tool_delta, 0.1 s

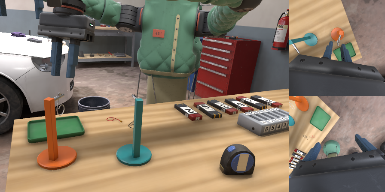R -355 15 701, 0 100 0, -98 0 22, 110. L -173 128 501, -6 97 -24, -97 0 24, 26. Camera 340, 2 33 94, 100 -6 0

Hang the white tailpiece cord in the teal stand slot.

R500500500500500500500 L502510512500501500500
